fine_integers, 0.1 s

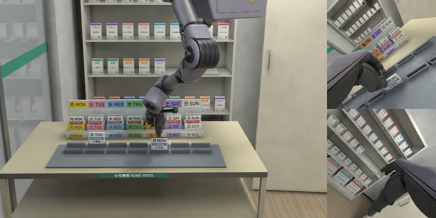R 768 -443 308, 25 -39 -89, 82 -40 41, 96, tips 15 -12 123, 26 105 124, 5 106 125, -16 106 122, -40 102 103. L 138 208 104, 12 -7 -99, -85 51 -13, 19, tips 15 -30 124, 22 -64 125, 5 -64 125, -11 -40 66, -27 -37 59. Base. Camera -1238 994 700, 82 -48 -30, -51 -86 0
76797,-44276,30780,22923,13487,284,9600,1504,-1206,12306,2592,10543,12444,500,10634,12532,-1610,10619,12174,-3972,10202,10318,13802,20752,10380,-15098,26718,-1794,1851,1461,-3038,12432,2197,-6399,12527,500,-6379,12550,-1128,-3978,6588,-2696,-3722,5932,0,0,0

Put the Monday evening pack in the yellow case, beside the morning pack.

76790,-44265,30770,22923,13489,284,9600,1499,-1201,12307,2592,10539,12445,500,10631,12533,-1610,10615,12175,-3972,10200,10320,13750,20665,9780,-15104,26730,-1794,1157,1461,-3538,12432,2197,-5999,12527,500,-5879,12550,-1135,-3979,6535,-2720,-3716,5941,-24,1,-1
